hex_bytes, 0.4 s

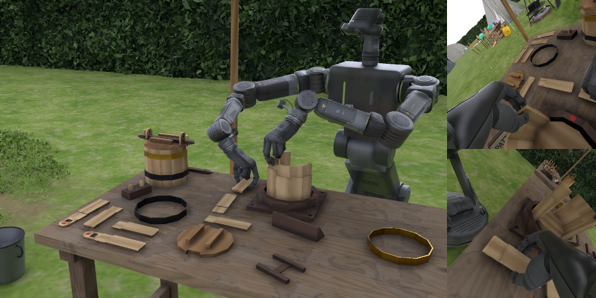R 85 615 1499, 0 100 0, 89 0 -45, 38, tips 15 19 124, 24 73 125, 6 73 125, -10 40 62, -21 39 56. L 166 466 1324, -5 100 -1, 84 5 54, 4, tips 15 -37 124, 24 -56 125, 6 -55 125, -10 -43 56, -22 -42 51. Base. Camera 638, 0 31 95, 100 0 0

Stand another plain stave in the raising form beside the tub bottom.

8037FC723800800800C1E80080080080080080080080080080280B7D97F98087E47F580F8018197FA803FFF7EC801809800800800800800800800800800800800800800800800
